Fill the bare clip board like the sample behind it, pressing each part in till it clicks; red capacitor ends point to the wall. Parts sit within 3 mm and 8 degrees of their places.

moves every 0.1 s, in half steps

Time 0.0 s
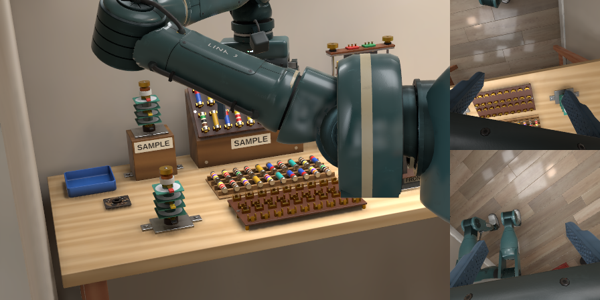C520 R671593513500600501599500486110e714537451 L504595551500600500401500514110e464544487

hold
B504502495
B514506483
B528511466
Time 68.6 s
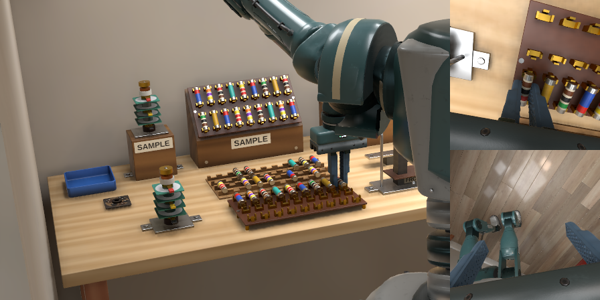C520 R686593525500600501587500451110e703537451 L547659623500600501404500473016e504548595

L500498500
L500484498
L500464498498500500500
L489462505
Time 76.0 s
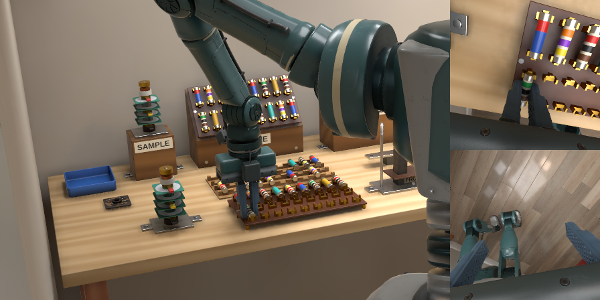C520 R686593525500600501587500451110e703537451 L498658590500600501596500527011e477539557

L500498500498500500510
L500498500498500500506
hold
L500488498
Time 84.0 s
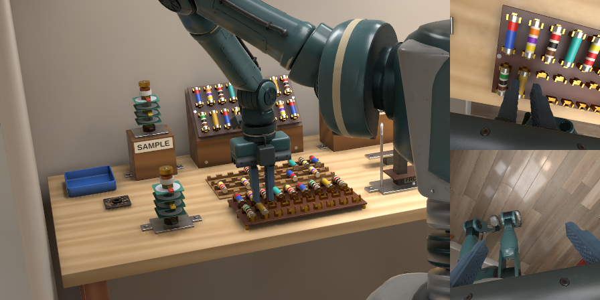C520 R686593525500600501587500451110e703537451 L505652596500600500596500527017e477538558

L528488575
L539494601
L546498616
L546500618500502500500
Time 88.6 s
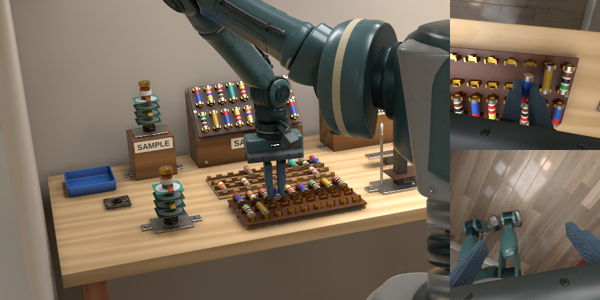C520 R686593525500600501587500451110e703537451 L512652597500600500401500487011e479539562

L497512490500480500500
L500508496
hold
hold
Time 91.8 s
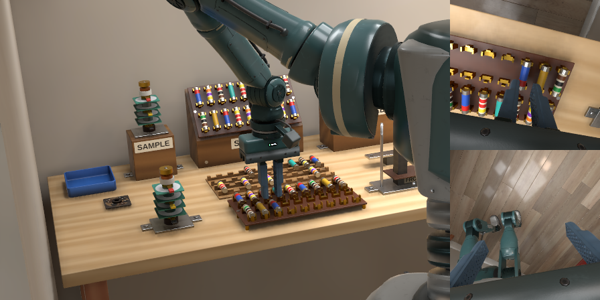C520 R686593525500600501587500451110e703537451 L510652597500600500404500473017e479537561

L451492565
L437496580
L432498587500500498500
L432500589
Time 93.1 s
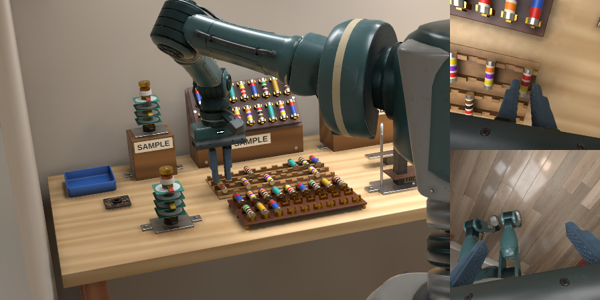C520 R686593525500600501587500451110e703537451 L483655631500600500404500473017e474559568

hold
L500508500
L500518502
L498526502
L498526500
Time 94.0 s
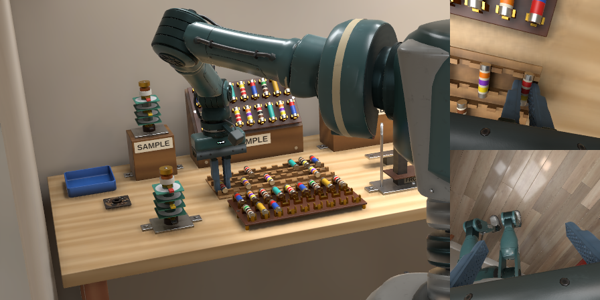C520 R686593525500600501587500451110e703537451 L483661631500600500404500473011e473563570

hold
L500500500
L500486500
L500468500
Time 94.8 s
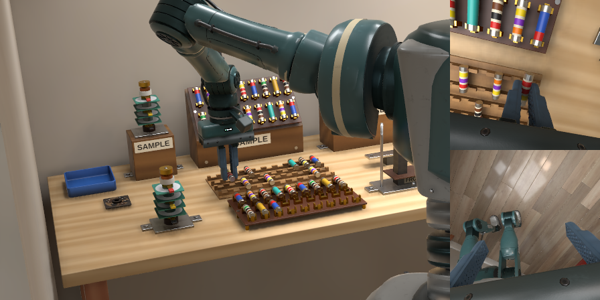C520 R686593525500600501587500451110e703537451 L489652625500600500404500473011e474553566

L577490424
L584496417
L584500417498500500500e519460496
L581502420
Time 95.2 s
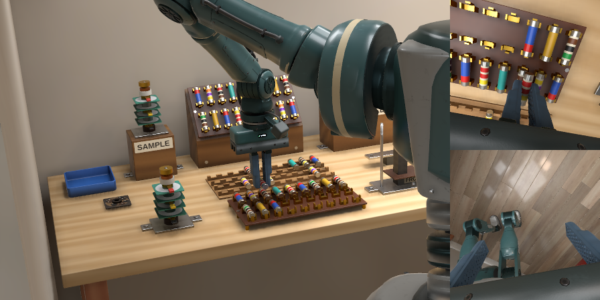C520 R686593525500600501587500451110e703537451 L507651607500600500404500473011e477543563

L568502433500500500500
L552504449500500500500
L534510467
L518514484
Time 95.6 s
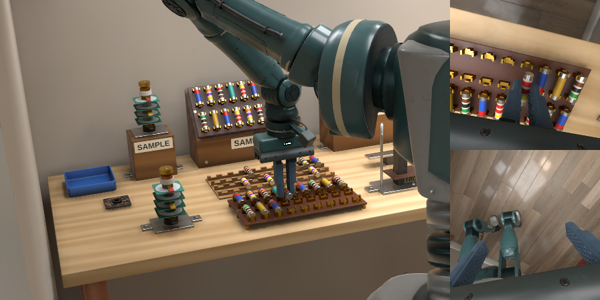C520 R686593525500600501587500451110e703537451 L517652598500600500404500473011e479541565

L507510493
hold
hold
L500510502
L500520502
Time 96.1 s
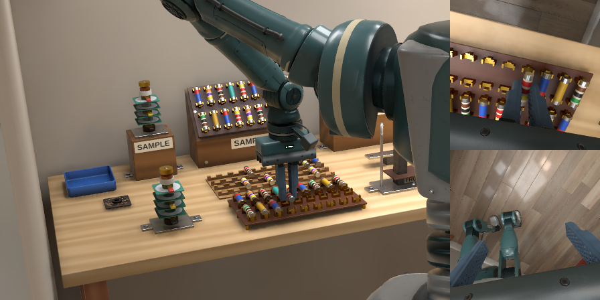C520 R686593525500600501587500451110e703538451 L518654597500600500404500473011e479543566

L500522502
L500520500
L500522500
L500526500
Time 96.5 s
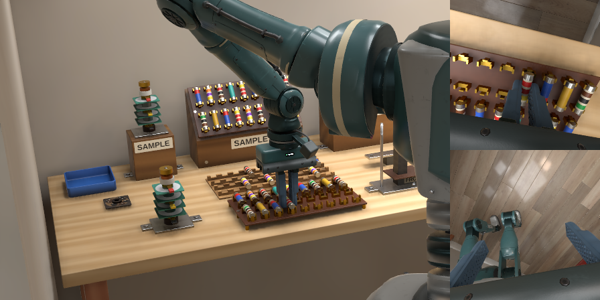C520 R686593525500600501587500451110e703537451 L518657597500600500404500473011e478546568

L500524500500500500500
hold
L500510500
L500500500
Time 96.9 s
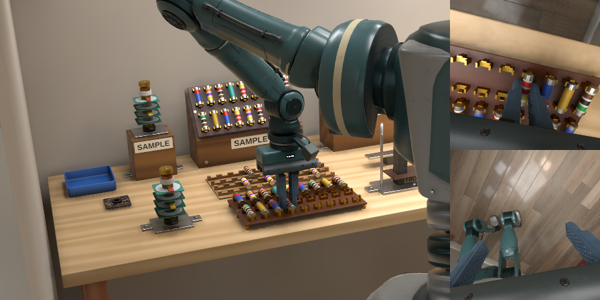C520 R686593524500600501587500451110e703538451 L518658597500600501404500473011e478547568

L500498500
hold
hold
hold
L500498500500500500510
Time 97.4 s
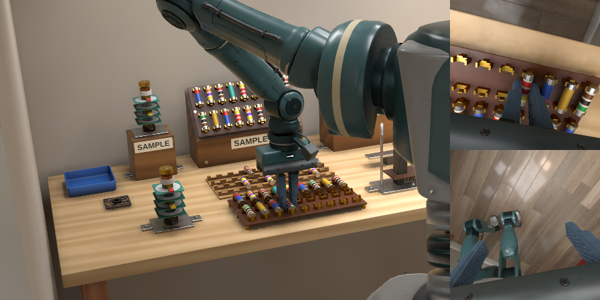C520 R686593525500600501587500451110e703538451 L518658597500600500404500473011e478547568

L500498500500500500506
hold
hold
L500498500
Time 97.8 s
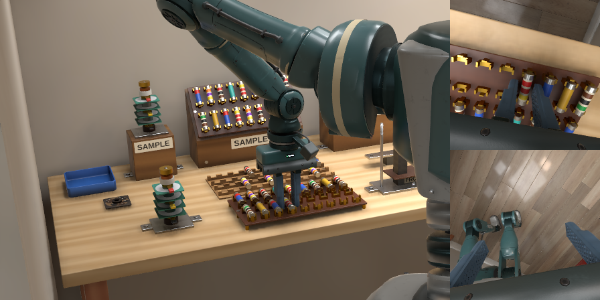C520 R686593525500600501587500451110e703538451 L518658597500600500404500473021e478546568

L500480500
L500464502
L495466510
L485478525498500500500
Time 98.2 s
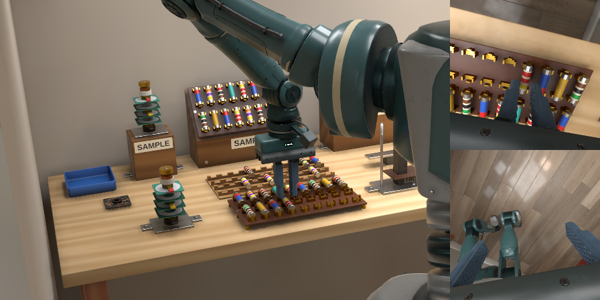C520 R686593525500600501587500451110e703538451 L517652599500600500404500473017e479542565

L470488551
L460494572
L450496585
L448498591
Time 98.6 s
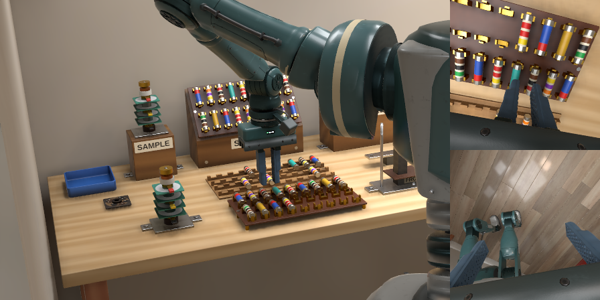C520 R686593525500600501587500451110e703538451 L508650615500600500404500473017e477546566

L448500591
L452502585500500498500
L460506570
L470510553
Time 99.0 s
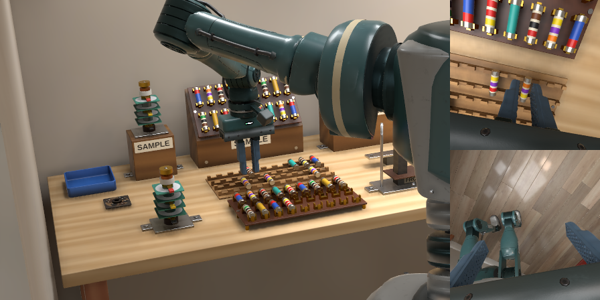C520 R686593525500600501587500451110e703538451 L498651631501600499404501473017e475557570

L480516532
L490522517
L495516506
hold
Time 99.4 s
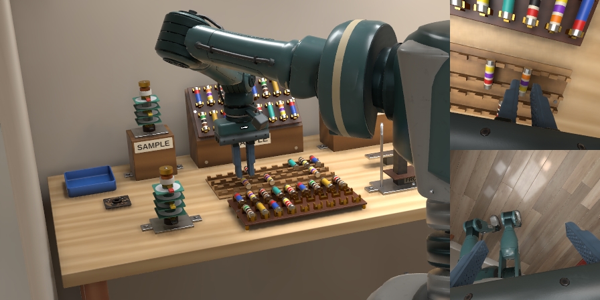C520 R686593525500600501587500451110e703538451 L496655634500600500404500473017e474564572

hold
L502500500
L502502502
L502512502
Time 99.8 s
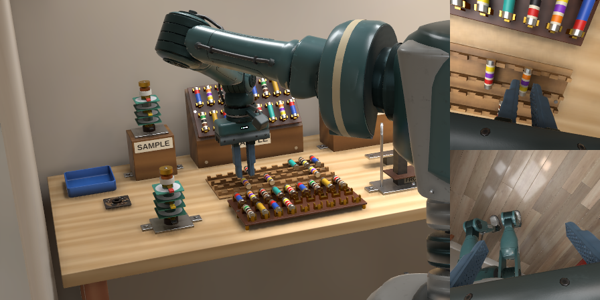C520 R686593525500600501587500451110e703538451 L496655635500600500404500473017e474564572

L502522502
L502528500
L502526500
L500518500
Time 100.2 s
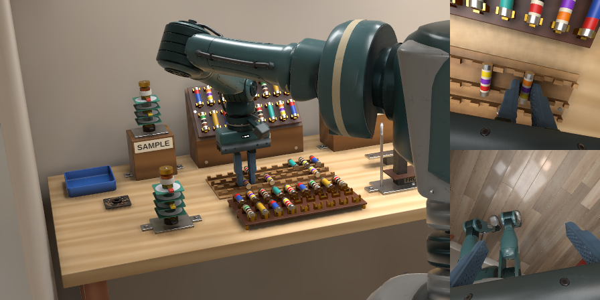C520 R686593525500600501587500451110e703538451 L496660635500600500404500473017e474569572

L500510500500500500483
hold
hold
hold
L500498500
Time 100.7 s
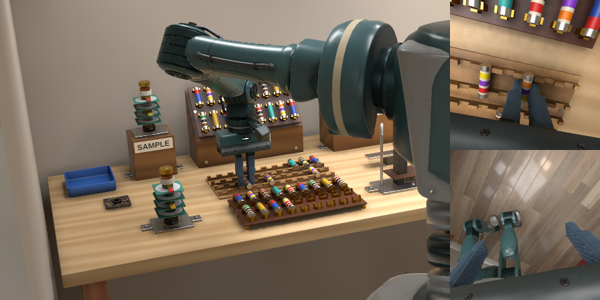C520 R686593525500600501587500451110e703538451 L496661635500600500404500473011e474570573

L500482500
L500464500500502500500
L503460494500514500500
L509466487500530500500
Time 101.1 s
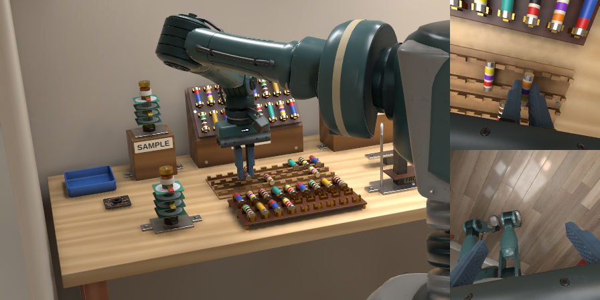C520 R686593525500600501587500451110e703538451 L497655634500600500403500477011e474565572

L519476476500556500500
L524484466500582500500
L528492461500598500500
L533498457500606498500
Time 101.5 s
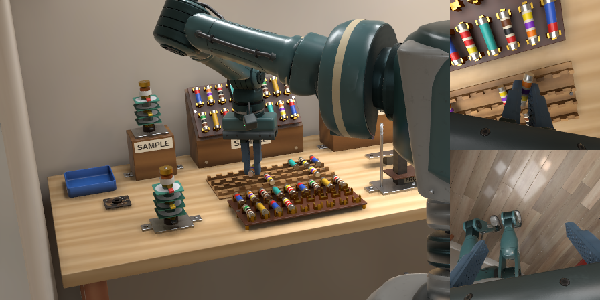C520 R686593525500600501587500451110e703538451 L502651628500600500405500531011e475558569

L533502455500610498500e503470490
L533500455502612500500e503472490
L533500455500610500500
L535500456500612500500
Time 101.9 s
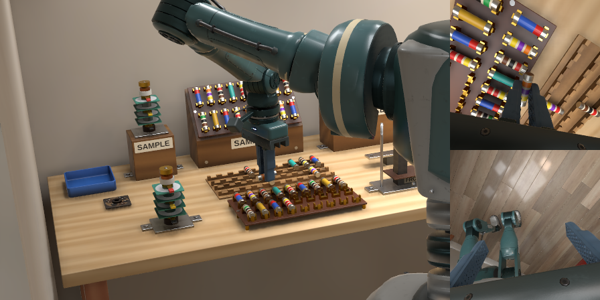C520 R686593525500600501587500451110e703537451 L509651618500600500457500591011e475553567

L533500457500610500500
L533500457500610498500
L533500455500610498500
L533500455500610500500
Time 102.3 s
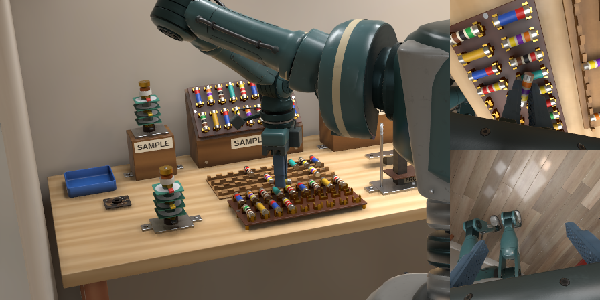C520 R686593525500600501587500451110e703537451 L516651609500600500537500593011e475550566

L531500459500606500500
L528500461500600500500
L526504469500582500500
L519506476500562500500
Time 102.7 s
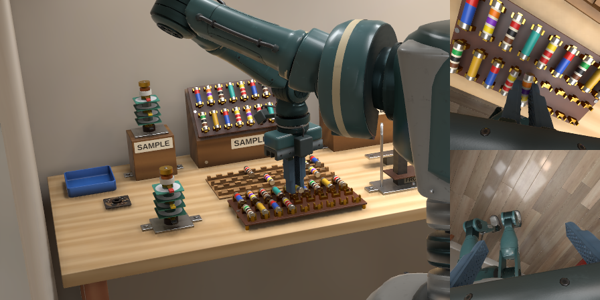C520 R686593525500600501587500451110e703537451 L522652601500600500589500546011e475550566

L512510485500538498500
L507512493500520498500
L502508498500508500500
hold
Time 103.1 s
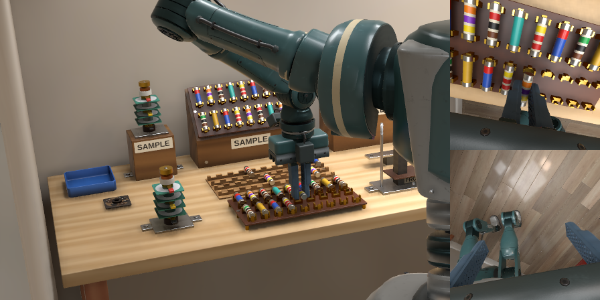C520 R686593525500600501587500451110e703537451 L524654599500600500596500528011e475551566

hold
L500500500
L500502500
L502510498500502500500
L504518498
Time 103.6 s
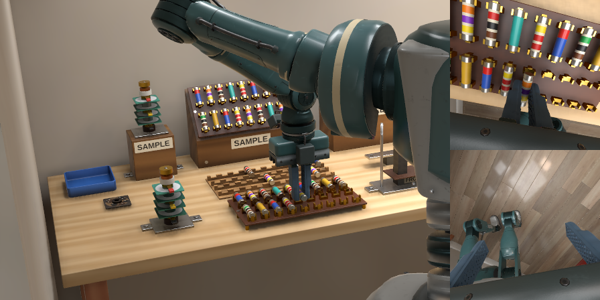C520 R686593525500600501587500451110e703537451 L524655598500600500596500527011e475552567

L502522498
L500520498
L500520500
L500526498
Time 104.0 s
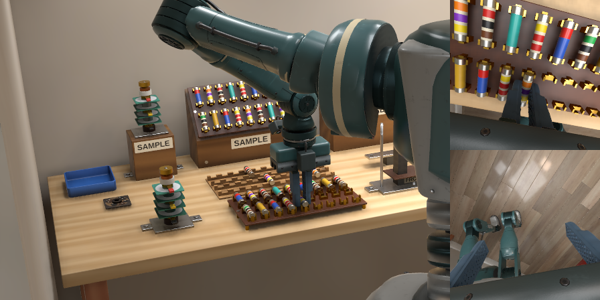C520 R686593524500600501587500451110e703537451 L525658598500600501596500527011e475555568

L500528498
hold
L500512498
L500502498
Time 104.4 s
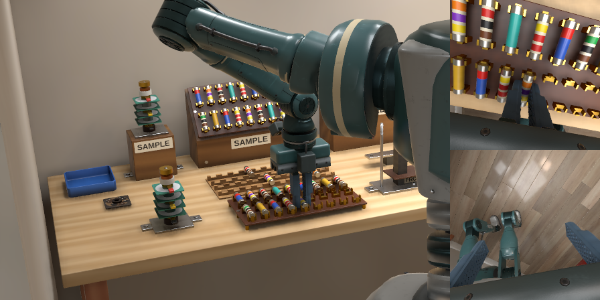C520 R686593525500600501587500451110e703538451 L525659598500600501596500527011e475556569

L500500498
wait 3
L500498498
L500496498
hold
hold
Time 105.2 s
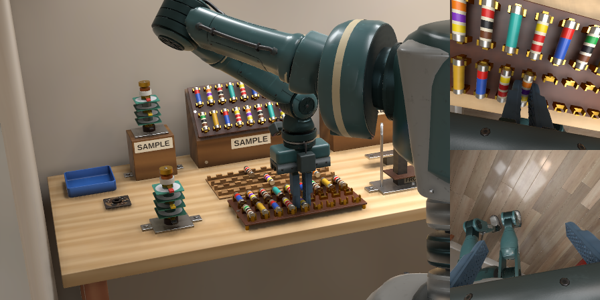C520 R686593525500600501587500451110e703537451 L525658598500600501596500527011e475555568

L500500500
hold
hold
hold
L500500500500500500510
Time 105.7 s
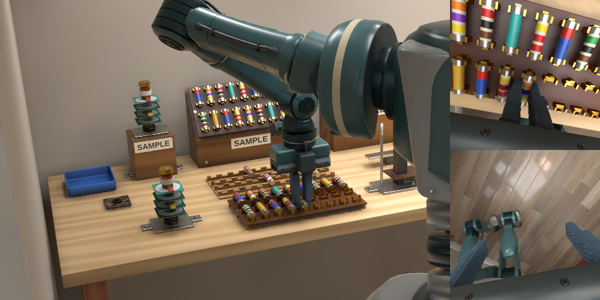C520 R686593525500600501587500451110e703537451 L525658598500600501596500527011e475556568

L500500500500500500506
hold
hold
L500492500
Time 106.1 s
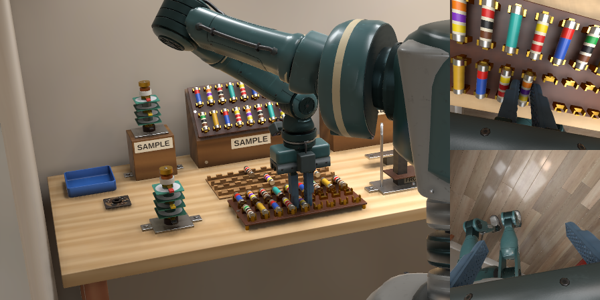C520 R686593525500600501587500451110e703537451 L525658598500600501596500527017e475555568

L500472498
L498460504
L492468517
L482482536498500500500
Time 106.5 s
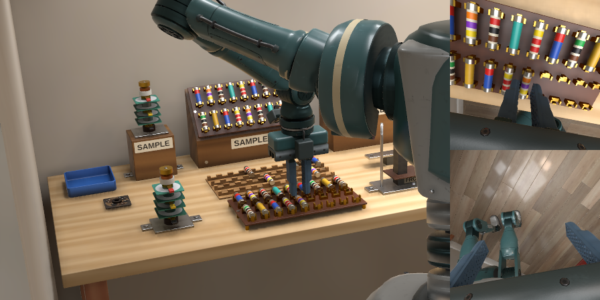C520 R686593525500600501587500451110e703537451 L524652600500600501596500527017e475550566

L469490563
L459494584
L453496597
L451498603
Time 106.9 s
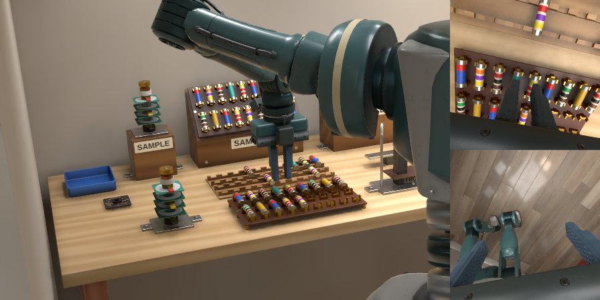C520 R686593525500600501587500451110e703537451 L516650616500600500596500527017e474555568

L448500607
L448500605
L451500601502502500500
L456502590
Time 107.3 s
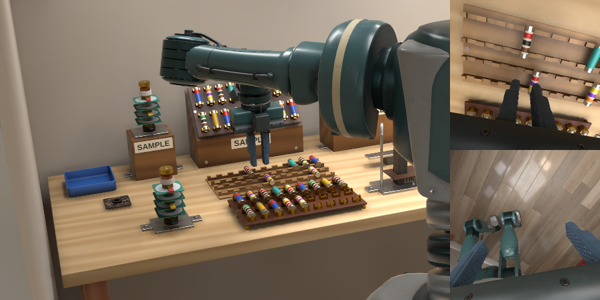C520 R686593525500600501587500451110e703538451 L505650638500600500596500527017e474574573

L466506573
L476514554
L487522531
L492522515
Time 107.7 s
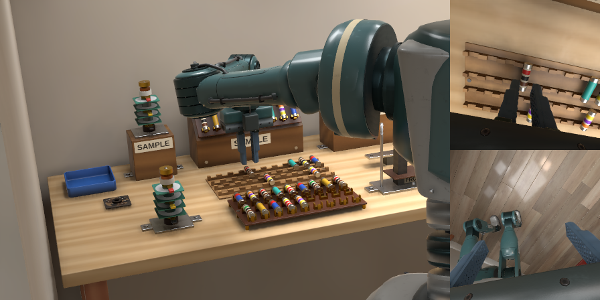C520 R686593525500600501587500451110e703538451 L499654650500600500596500527017e479590578

L497512508
L500502504500500500500
hold
hold
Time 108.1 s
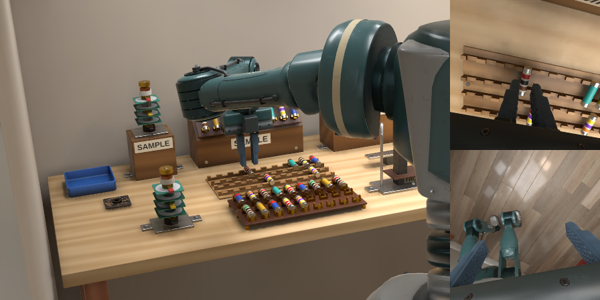C520 R686593525500600501587500451110e703537451 L498655651500600500596500527017e480591579

L500512498
L498524498500498500500
L498528500
L500526500
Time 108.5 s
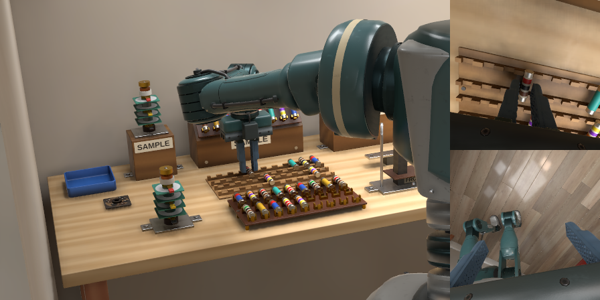C520 R686593525500600501587500451110e703537451 L498659650500600500596500528017e481593579

L502518500
L500512500502500500483
hold
L500500500500500500500
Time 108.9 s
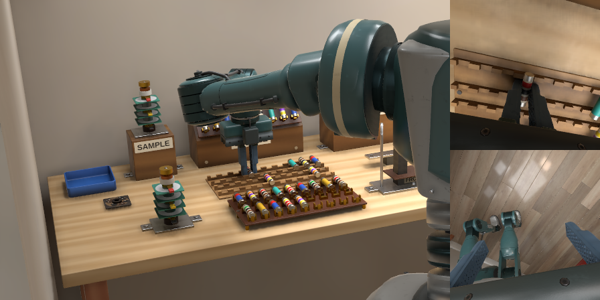C520 R686593525500600501587500451110e703537451 L498661650500600500596500528011e481594578

hold
L500498500
L500482500
L500462498
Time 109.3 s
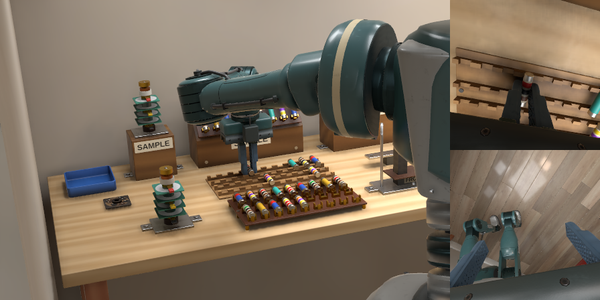C520 R686593525500600501587500451110e703537451 L498659650500600500596500528011e481593578

L507458487
L517464472
L534474447
L548482425
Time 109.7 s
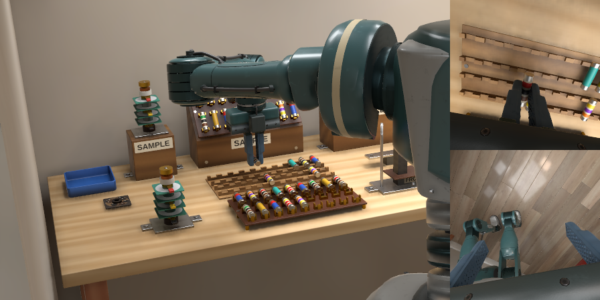C520 R686593525500600501587500451110e703537451 L504652643500600501596500528011e476583575

L559492406
L563498398498500500500e496400481
L566502397
L565500398
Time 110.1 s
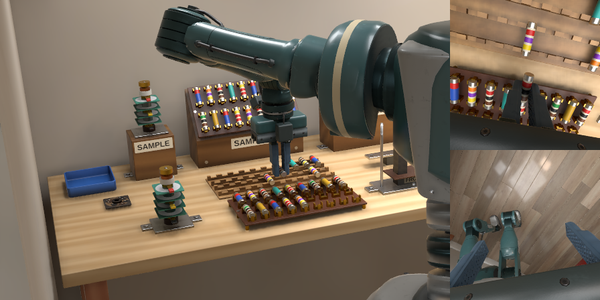C520 R686593525500600501587500451110e703538451 L517651621500600500596500527011e474562571

L563500402
L558500410500500500500
L548504427
L536506446
